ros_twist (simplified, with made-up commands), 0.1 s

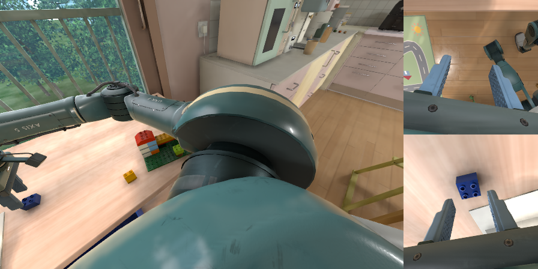R 589 -46 52, 15 21 -97, -81 59 0, 46. L 392 186 221, 0 0 -100, -66 -75 0, 54. Base. Head -71 45. Camera 56 -77 440, 23 -67 -71, -95 -32 0

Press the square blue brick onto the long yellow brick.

right_twist: {linear: {x: 0.000, y: 0.000, z: -0.053}, angular: {x: 0.00, y: 0.00, z: 0.00}}
right_gripper: {position: 0.046}
left_twist: {linear: {x: 0.000, y: 0.000, z: 0.000}, angular: {x: 0.00, y: 0.00, z: 0.00}}
left_gripper: {position: 0.054}
cmd_vel: {linear: {x: 0.000, y: 0.000}, angular: {z: 0.00}}
head: {pan: 0.00, tilt: 0.00}
